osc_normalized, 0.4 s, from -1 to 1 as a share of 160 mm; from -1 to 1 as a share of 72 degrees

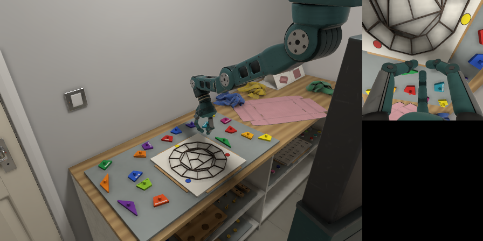R 542 30 102, -1 0 -100, 100 0 -1, 19, tips 0 -20 152, 15 8 151, -14 8 151. Base. Camera -359 595 785, 78 -37 -51, -45 -89 -4

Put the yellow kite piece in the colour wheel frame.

[-0.022, 0.002, 0.015, -0.001, -0.005, 0.000, 0.68, 0.000, -0.040, 0.025, 0.065, 0.038, 0.036, -0.065, 0.038, 0.036, -0.013, 0.000, 0.001]
